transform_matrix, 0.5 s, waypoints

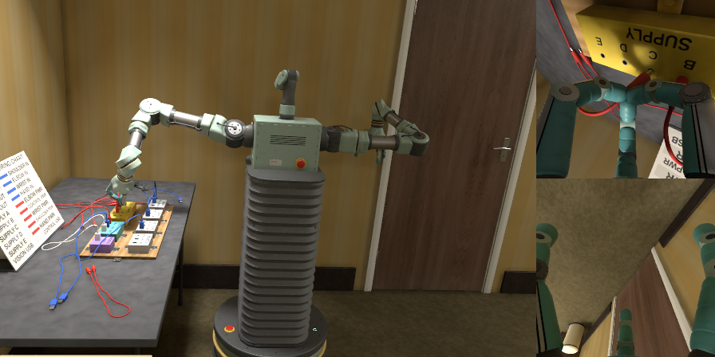R 232 -473 274, 0 0 -100, 100 0 0, 142, tips 0 -82 147, 71 41 147, -71 41 147. L -14 694 89, 50 30 -81, -71 -41 -58, 2, tips 0 10 130, 8 -2 134, -8 -2 134. Base. Camera -1791 254 719, 96 -10 -27, -9 -99 7
right matrix: -0.001 1.000 -0.003 0.232 1.000 0.001 -0.001 -0.473 -0.001 -0.003 -1.000 0.274; gripper: 0.142; thumb: 0.000 -0.082 0.147; index: 0.071 0.041 0.147; middle: -0.071 0.041 0.147
left matrix: 0.502 -0.706 0.499 -0.014 -0.865 -0.406 0.295 0.694 -0.006 -0.580 -0.815 0.089; gripper: 0.002; thumb: 0.000 0.010 0.130; index: 0.008 -0.002 0.134; middle: -0.008 -0.002 0.134
base: 0.000 0.000 0.000

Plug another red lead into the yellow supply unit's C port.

right matrix: -0.001 1.000 -0.004 0.232 1.000 0.001 -0.001 -0.474 -0.001 -0.004 -1.000 0.274
left matrix: 0.502 -0.707 0.497 -0.012 -0.865 -0.407 0.295 0.700 -0.006 -0.578 -0.816 0.081; gripper: 0.000; index: -0.001 0.001 0.127; middle: 0.002 0.000 0.127
